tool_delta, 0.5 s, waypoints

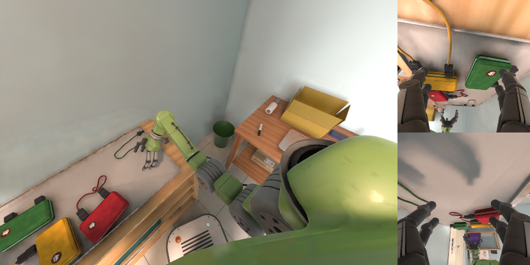R -282 618 314, -53 77 -37, 57 0 -82, 103, tips 18 -60 146, 18 59 146, -18 59 146, -18 -59 146. L -721 602 -73, 31 87 39, -79 0 62, 126, tips 19 74 147, 18 -74 147, -18 -74 147, -18 74 147. Base. Head -22 52. Camera 704, 0 79 62, 100 0 0

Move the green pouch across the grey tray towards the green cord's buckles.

R500500500500500500501i500500500m500500500r500500500 L500500500500500500500t500500500i500500500m500500500r500500500 B500504399 E500500
